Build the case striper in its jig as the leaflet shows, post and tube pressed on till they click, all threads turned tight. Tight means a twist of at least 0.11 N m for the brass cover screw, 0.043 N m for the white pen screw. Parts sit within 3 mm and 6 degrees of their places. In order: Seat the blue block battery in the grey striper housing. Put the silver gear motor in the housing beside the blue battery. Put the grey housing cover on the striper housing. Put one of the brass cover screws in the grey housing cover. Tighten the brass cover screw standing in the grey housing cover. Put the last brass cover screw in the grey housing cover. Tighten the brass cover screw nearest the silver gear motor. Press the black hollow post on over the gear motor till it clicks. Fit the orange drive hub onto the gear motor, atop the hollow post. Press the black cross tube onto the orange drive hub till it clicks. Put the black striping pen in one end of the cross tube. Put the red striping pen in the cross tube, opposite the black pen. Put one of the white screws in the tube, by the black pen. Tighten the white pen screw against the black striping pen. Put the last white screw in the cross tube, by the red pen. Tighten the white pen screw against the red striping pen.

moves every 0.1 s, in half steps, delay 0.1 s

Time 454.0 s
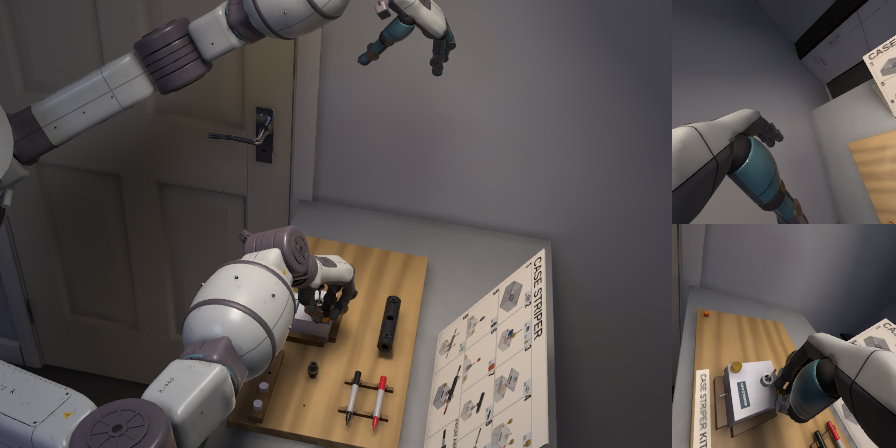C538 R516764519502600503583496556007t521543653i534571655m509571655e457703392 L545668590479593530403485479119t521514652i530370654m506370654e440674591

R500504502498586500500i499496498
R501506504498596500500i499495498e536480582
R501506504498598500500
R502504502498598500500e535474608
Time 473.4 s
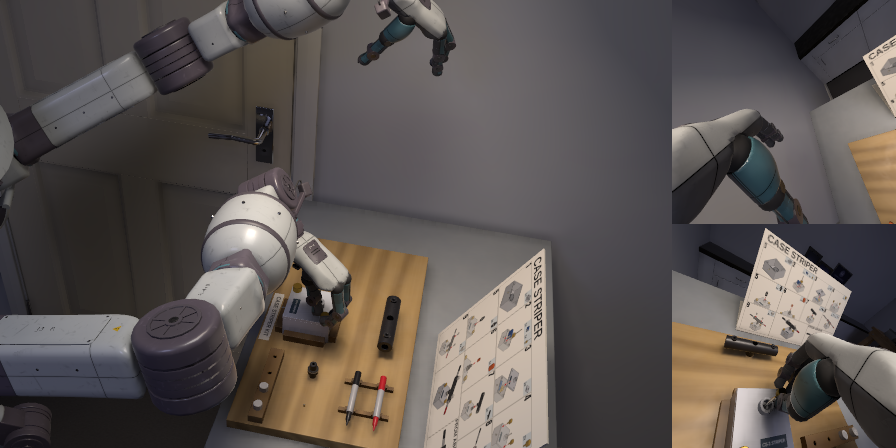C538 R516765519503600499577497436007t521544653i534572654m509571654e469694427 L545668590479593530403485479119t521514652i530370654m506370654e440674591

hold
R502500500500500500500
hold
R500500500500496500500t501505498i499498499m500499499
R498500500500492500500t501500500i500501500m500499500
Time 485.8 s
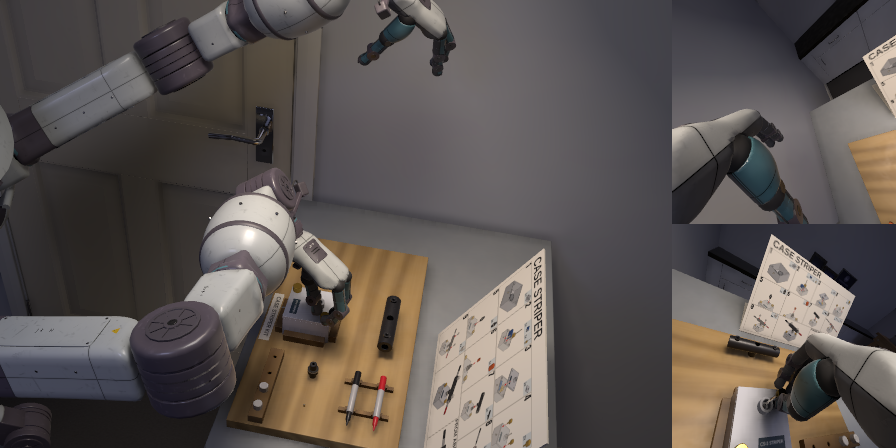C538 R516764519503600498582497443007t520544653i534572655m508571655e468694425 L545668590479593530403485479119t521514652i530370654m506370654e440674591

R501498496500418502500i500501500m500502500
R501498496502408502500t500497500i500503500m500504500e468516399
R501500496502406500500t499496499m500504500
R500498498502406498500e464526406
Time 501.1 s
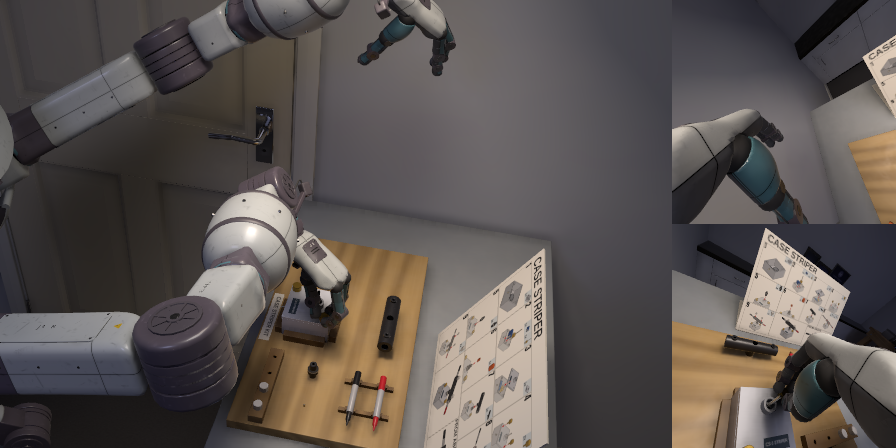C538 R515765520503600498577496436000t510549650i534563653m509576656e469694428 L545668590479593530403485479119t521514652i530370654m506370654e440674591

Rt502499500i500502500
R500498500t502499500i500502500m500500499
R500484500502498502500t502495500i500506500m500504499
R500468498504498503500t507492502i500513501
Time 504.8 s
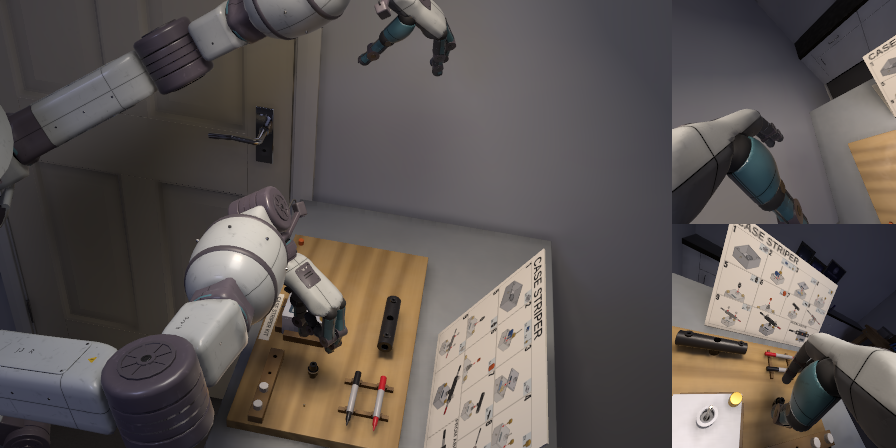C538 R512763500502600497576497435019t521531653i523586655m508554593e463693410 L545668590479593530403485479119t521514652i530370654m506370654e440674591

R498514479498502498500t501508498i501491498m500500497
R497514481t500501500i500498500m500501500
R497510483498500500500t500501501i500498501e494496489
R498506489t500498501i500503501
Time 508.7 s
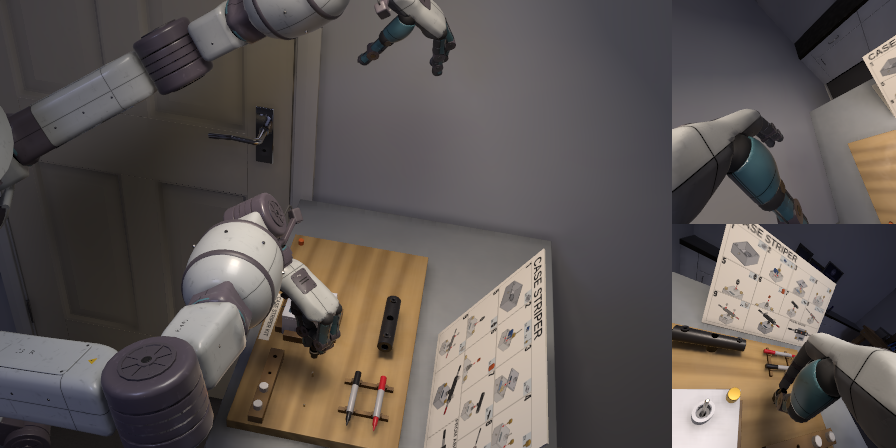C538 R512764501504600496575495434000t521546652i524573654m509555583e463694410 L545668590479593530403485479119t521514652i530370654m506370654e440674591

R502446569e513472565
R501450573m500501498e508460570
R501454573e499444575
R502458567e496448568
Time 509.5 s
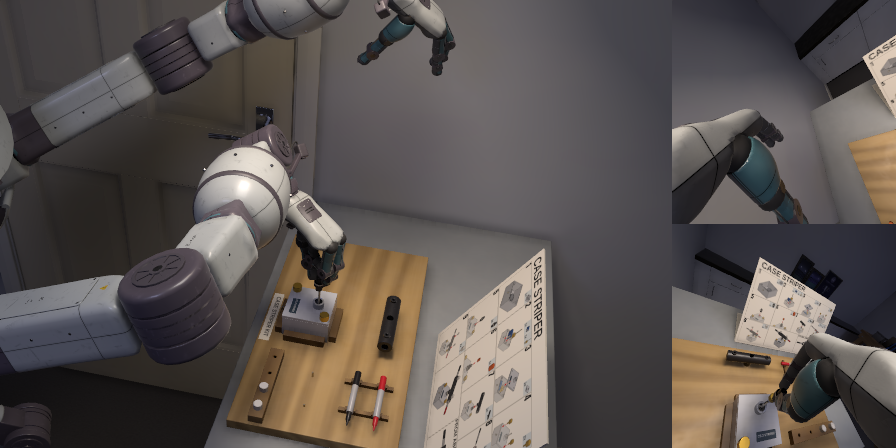C538 R512747526504600496575495434000t521546652i524573654m509556579e465680435 L545668590479593530403485479119t521514652i530370654m506370654e440674591

hold
hold
hold
Rt503512496
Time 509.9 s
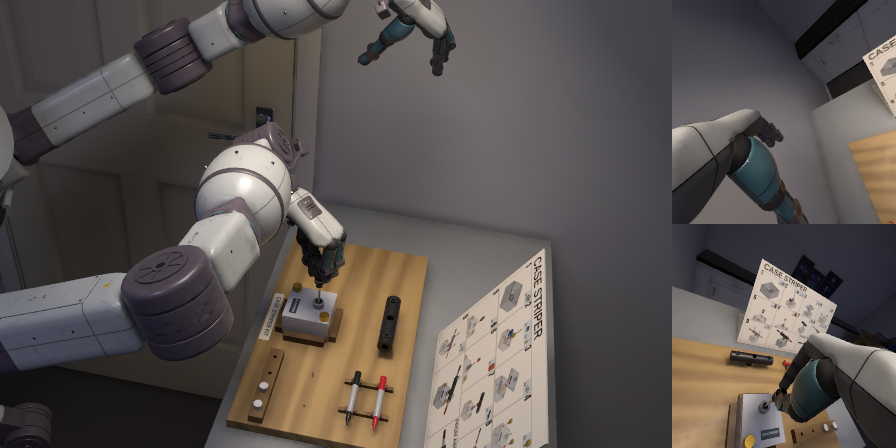C538 R512747528504600496575495435000t521546652i524573654m509556579e466680437 L545668590479593530403485479119t521514652i530370654m506370654e440674591

R502502500
R502508502501502496500
R500514502501502494500
R500516502499500494500
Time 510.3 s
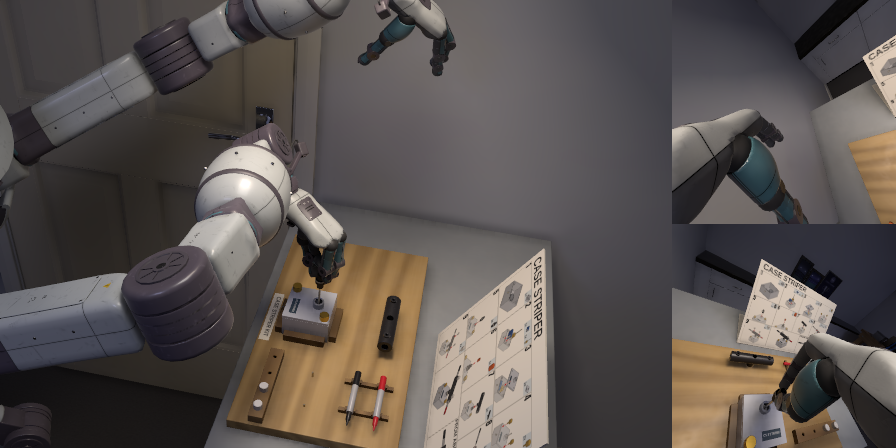C538 R513748528505600497575494434000t522546652i524573654m509556579e466681437 L545668590479593530403485479119t521514652i530370654m506370654e440674591

R500516500
R500518500
R500520500
R500522500
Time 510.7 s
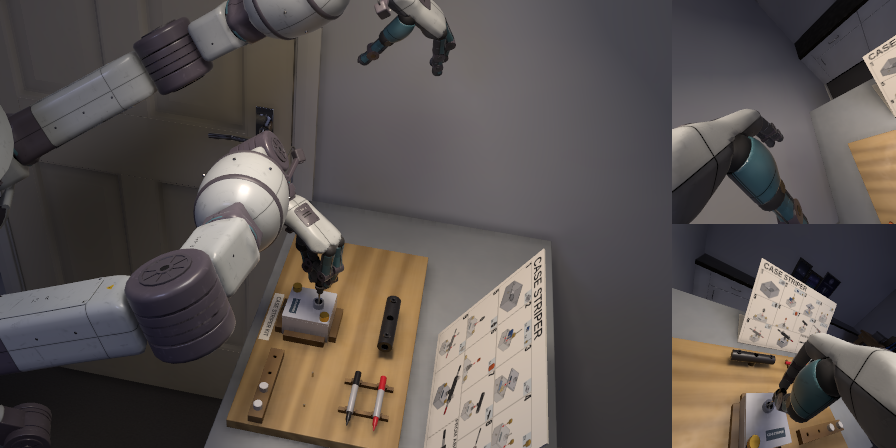C538 R513752528507600496575492434000t522546652i524573654m509556579e467682438 L545668590479593530403485479119t521514652i530370654m506370654e440674591

R498524500e504508503
R498526500e504508503
R500526502e504508503
R500524500
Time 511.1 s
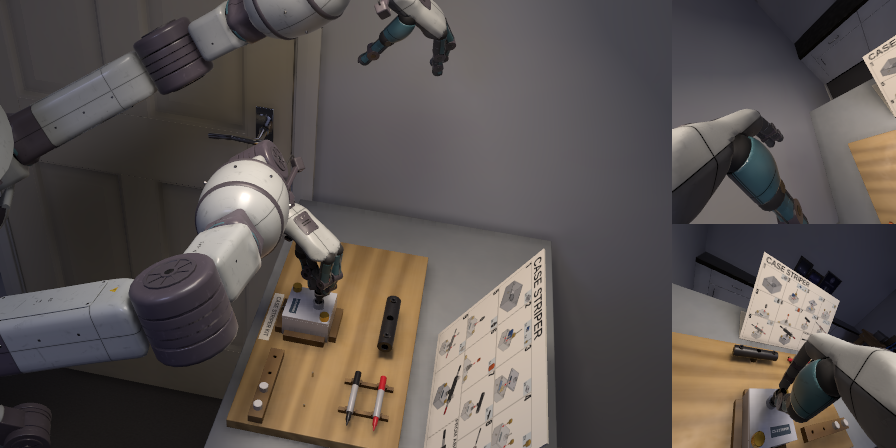C538 R513757528507600496575492434000t522546652i524573654m509556579e467684438 L545668590479593530403485479119t521514652i530370654m506370654e440674591

R500518500
R500510500
hold
R500500500
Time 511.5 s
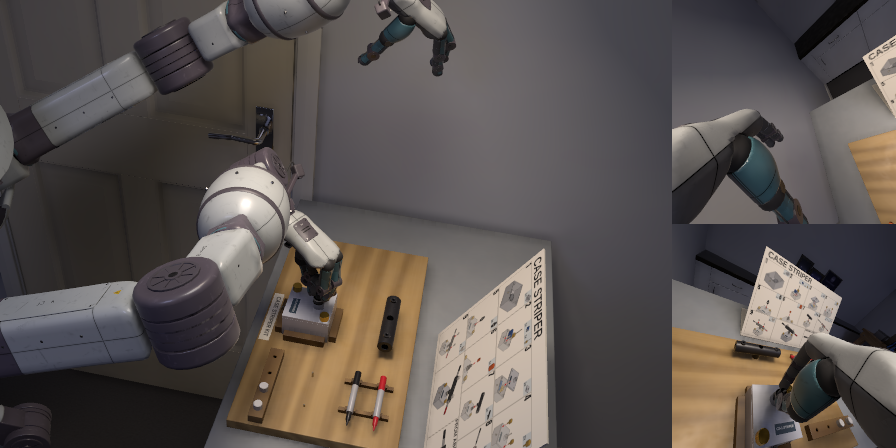C538 R513760528507600496575492434000t522546652i524573654m509556579e468686438 L545668590479593530403485479119t521514652i530370654m506370654e440674591

hold
Rt503515495i502485495
R500506500t505525491i505475490m500500501
R500512500t505528489i505473488
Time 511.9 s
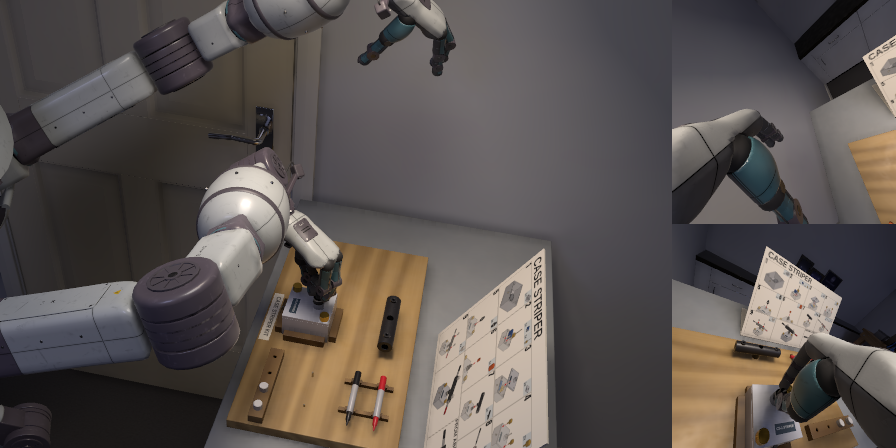C538 R513760528507600496575492434000t522546652i524573654m509556579e468686438 L545668590479593530403485479119t521514652i530370654m506370654e440674591

R500518500i503473488
R502524500t506525490m500500499
R502530500t507524491i502476490
R502534498t505523491i504477491
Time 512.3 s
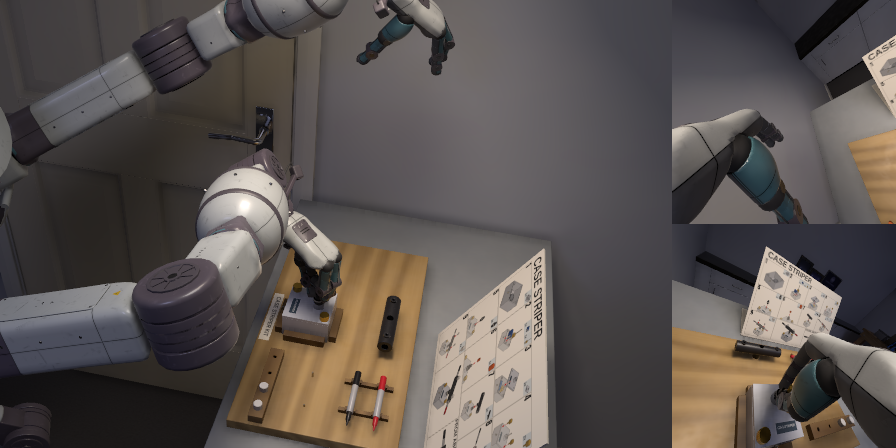C538 R512761528508600496575491434000t520547652i525573654m509556579e468687438 L545668590479593530403485479119t521514652i530370654m506370654e440674591

R502534498t505522492i503478491
Rt504520492i501479491
Rt504520493i501479492
hold
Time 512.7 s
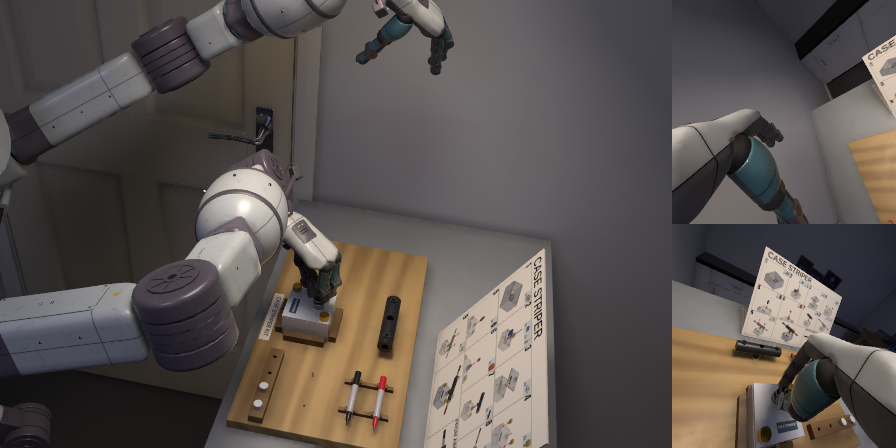C538 R512761528508600496575491434000t519548651i525574654m509556578e469687438 L544667590479593530403485479119t521514652i530370654m506370654e440674591

R503530496t506526489i504472488
R503522496
R503510496t505525490e498494500
R504500499t505525490
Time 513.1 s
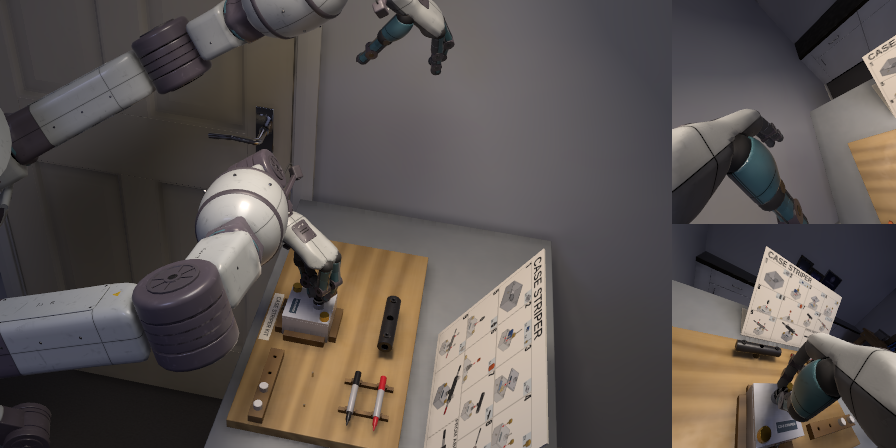C538 R512761528508600496575491434000t520548651i529573654m509556578e469687438 L545668590479593530403485479119t521514652i530370654m506370654e440674591

R502492498
R502490498t505525490i499476490
Rt506523491i499479491
Rt508521492i502480492
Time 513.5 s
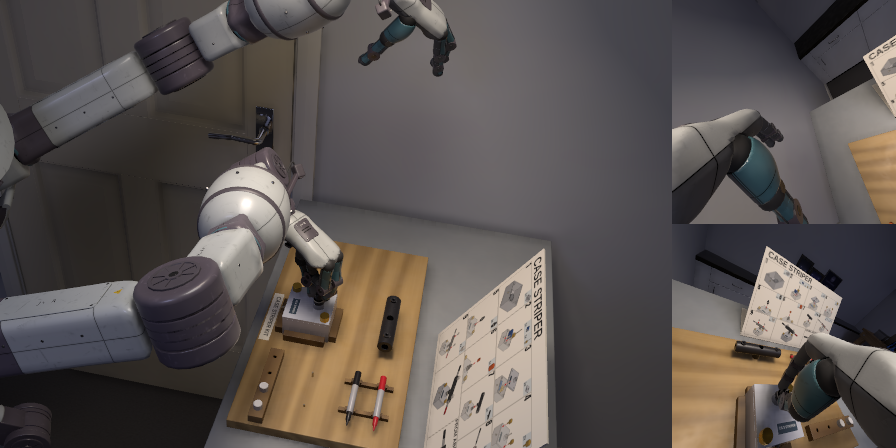C538 R513760528507600496575492434000t516548651i524572654m509556578e468686438 L546668590479593530403485479119t521514652i530370654m506370654e440674591

Rt508519493i503482493
Rt508516495i502485494
R500500500t508515495i502486495
R500504500t507514495i502487495
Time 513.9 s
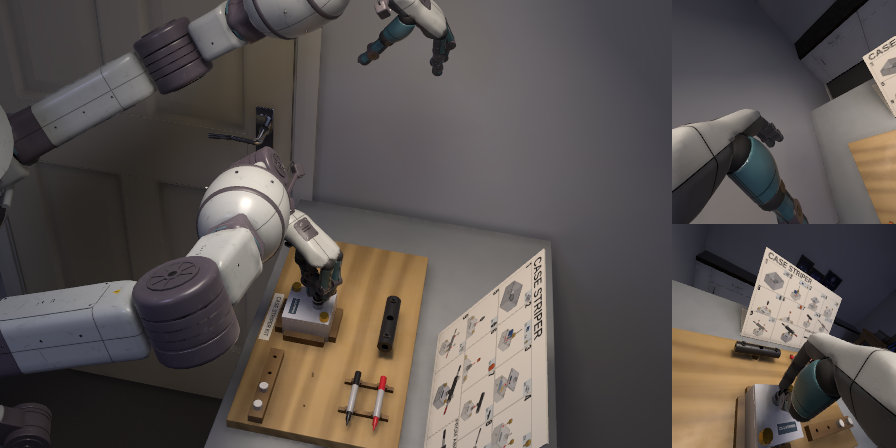C538 R513760528507600496575492434000t517547652i525572654m509556578e468686438 L545668590479593530403485479119t521514652i530370654m506370654e440674591

R498508500
R498508500t506516495i501486495
R498508498t507519493i503482493
R498506498t507523492i503478492
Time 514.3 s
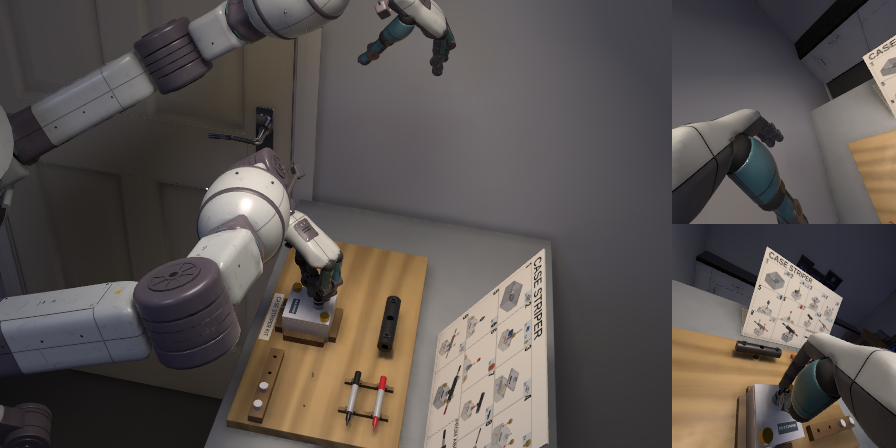C538 R513761528508600496575492434000t517547652i525573654m509556578e468686438 L545668590479593530403485479119t521514652i530370654m506370654e440674591

hold
Ri503479491
Rt507520493i503480492
Rt506514495i502486495
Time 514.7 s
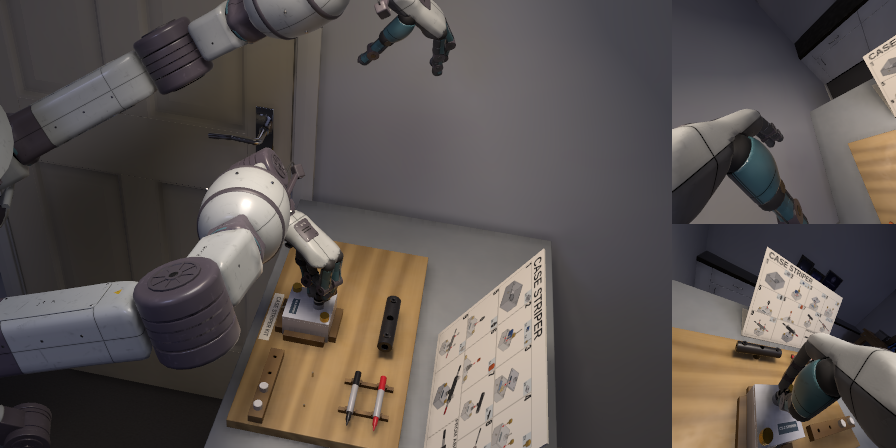C538 R513761528508600496575492434000t517548652i526572654m509556578e468686438 L545668590479593530403485479119t521514652i530370654m506370654e440674591

R500504498t501505499i499496499
R500502500t499500500i499500500
R500502500i499501500
Rt501500500i500501500
Rt501499500i500501500
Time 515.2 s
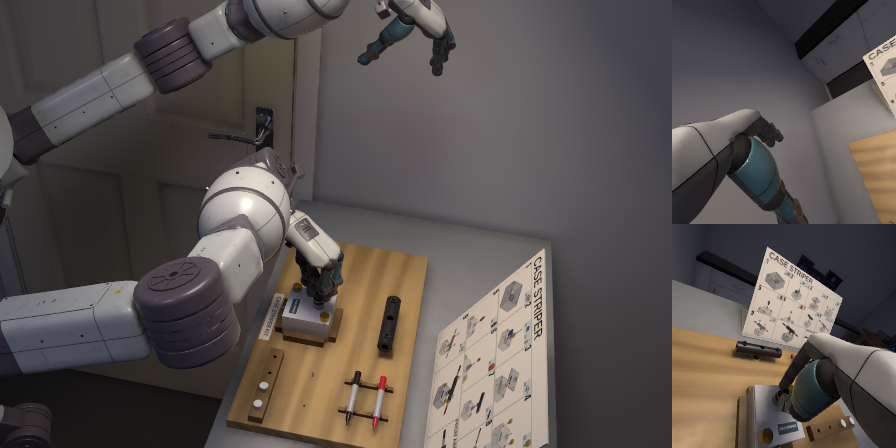C538 R513761529507600496575492434000t516546652i524574654m509556578e468686439 L545668590479593530403485479119t521514652i530370654m506370654e440674591

R500500500t501498499i500502499
R500492500502500502500t500497499i499503499
R500480500503500505500
R502474498506500509500t501497500m500499502
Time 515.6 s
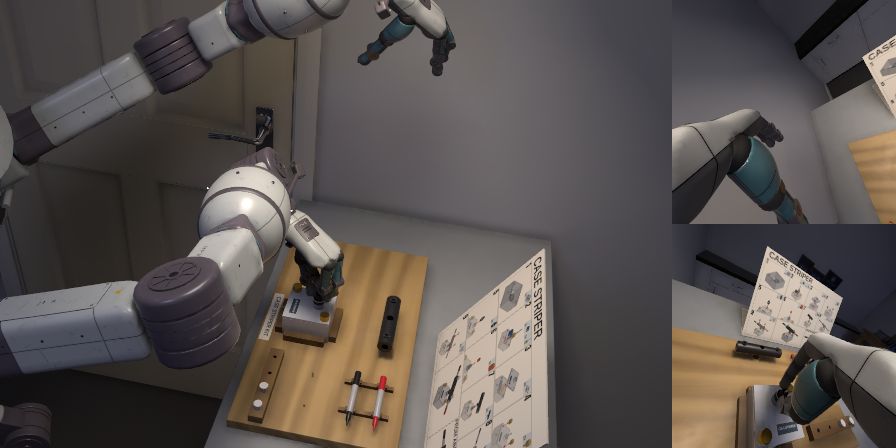C538 R513760529507600496575492434002t517543652i524576654m509556578e468686439 L545668590479593530403485479119t521514652i530370654m506370654e440674591

R502474498508500514500t503497501i500500501m500500503
R502484498506500511500t503497501i500500501m500499508
R502494498t503497502i500500501m500499505
Rt502498501m500499508
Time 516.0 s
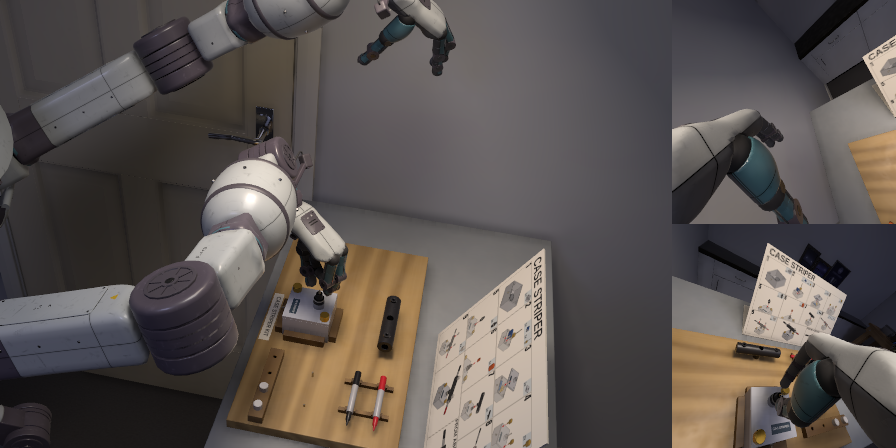C538 R513755528499600501575501434006t519540652i524578655m509555582e468686436 L545668590479593530403485479119t521514652i530370654m506370654e440674591

Rm500500506
Rm500500502
Rt500495501i499508501
Rt500479503i498524503m500500499
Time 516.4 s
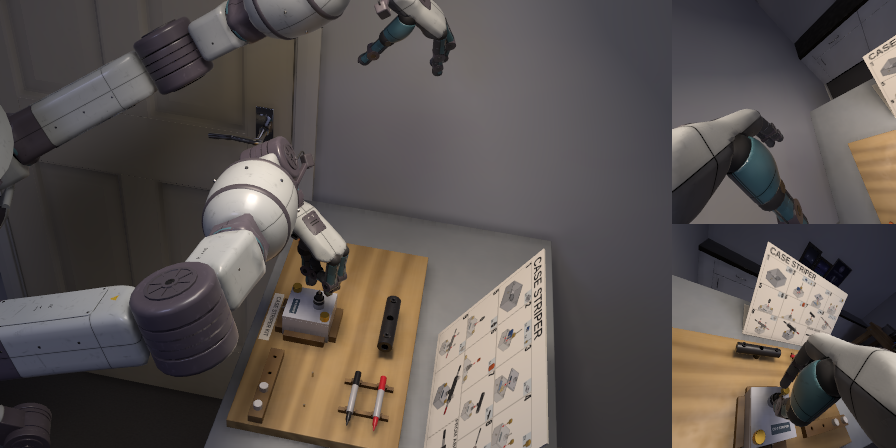C538 R513755528499600501575501434008t521538653i524578655m509554590e468686436 L545668590479593530403485479119t521514652i530370654m506370654e440674591

Rt500462501i498540500m500500502
Rt501460498i499538497m500500503
Rt501469496i500526495m500501504
hold
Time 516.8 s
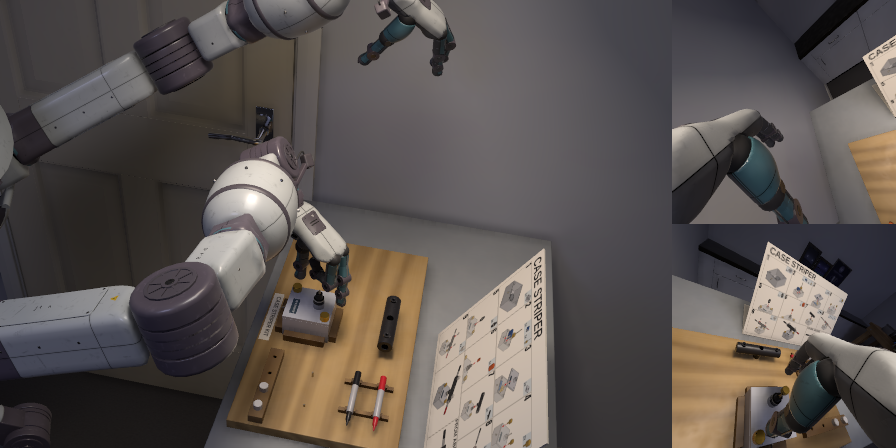C538 R513755528499600501575501434062t521503655i521618656m509554591e468686436 L545668590479593530403485479119t521514652i530370654m506370654e440674591

hold
hold
hold
R496504522t500502501i500498501e501494527
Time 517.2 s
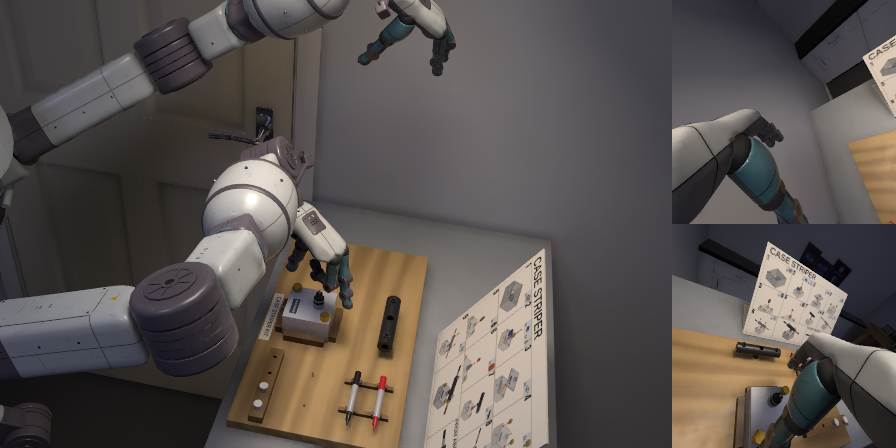C538 R513755528499600501575501434084t522486652i521627654m509555593e468686436 L545668590479593530403485479119t521514652i530370654m506370654e440674591

R492506543t500505501i500494501
R489510561t500508501i500491501
R488512565t500510501i500491500
R487516571t500511501i500491500e506508568
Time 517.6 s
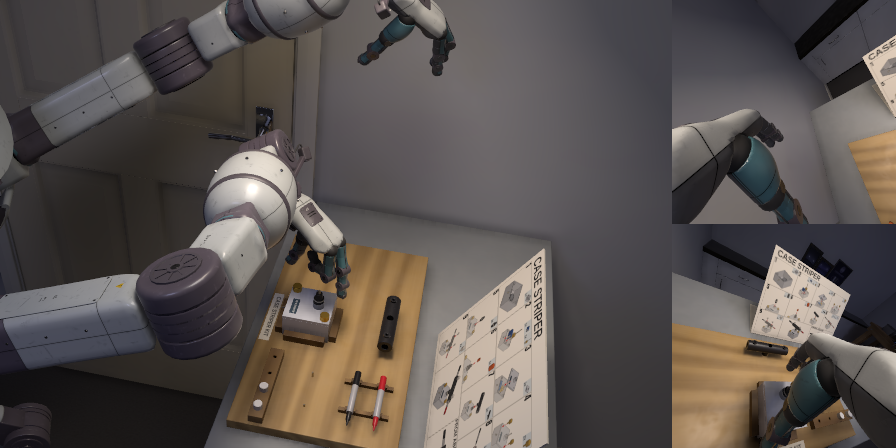C538 R512757537499600501575501434074t522492653i522618655m509555593e469686443 L545668590479593530403485479119t521514652i530370654m506370654e440674591

R486518575i500490500e504508578
R486520577500500500500i500490499e503512576
R486522577t499502498i500490493e501514575
R486524575500500500500t499506499i501490488
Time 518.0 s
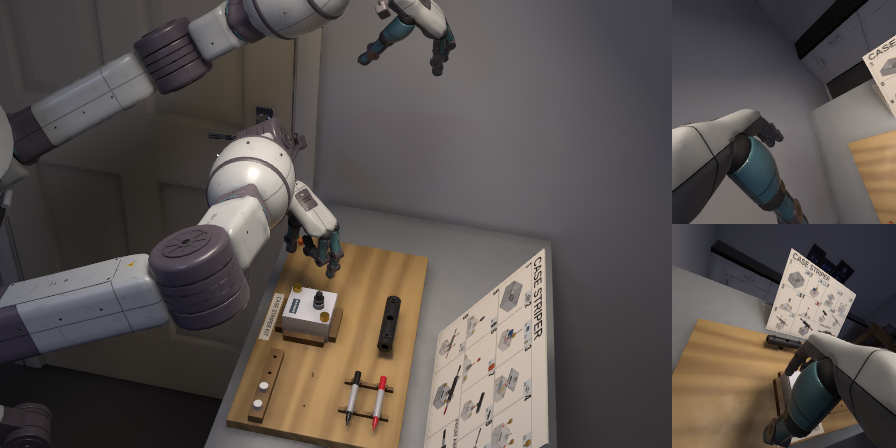C538 R509760553499600500575501434058t522502654i522605654m509555593e470688458 L545668590479593530403485479119t521514652i530370654m506370654e440674591

R486528575t499509500i502491485
R487530573t500508498i502491487
R487530571t501509492i502491493e493522572
R488530567t503511484i502491498e490518565
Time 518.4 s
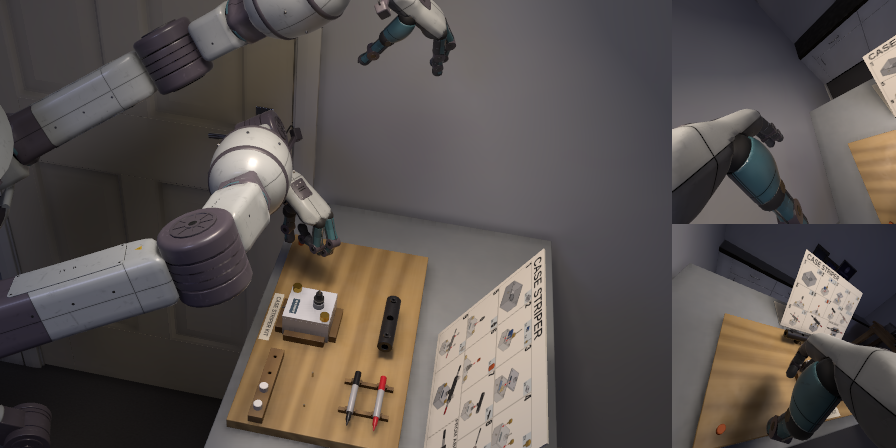C538 R506766568498600500575501434041t521512652i524591636m509555593e469693473 L545668590479593530403485479119t521514652i530370654m506370654e440674591

R488530565t502511483i501490500e494538564
R489528559t501510488i500495500e499554551
R490528553t500509495i500496500e500564545
R492526545t500509498e499560538
